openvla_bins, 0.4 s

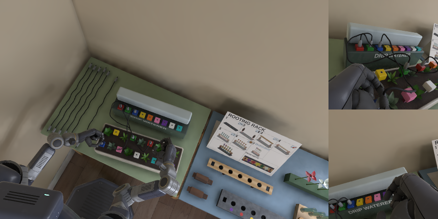R -32 165 1197, -61 -30 74, 69 -65 31, 12, tips 17 28 106, 17 66 108, 7 44 74, -10 41 66, -22 39 60. L -330 178 1330, 65 58 49, -45 81 -37, 0, tips 19 -38 104, 20 -48 105, 7 -45 62, -10 -43 56, -22 -42 51. Base. Camera 1477, 8 -35 -93

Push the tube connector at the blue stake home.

128 128 128 128 128 128 31 128 128 128 128 128 128 128 128 128 128 128 128 128 128 128 129 127 127 128 128 128 0 128 129 129 128 127 129 128 128 128 128 128 128 128 128 128 128 128 128
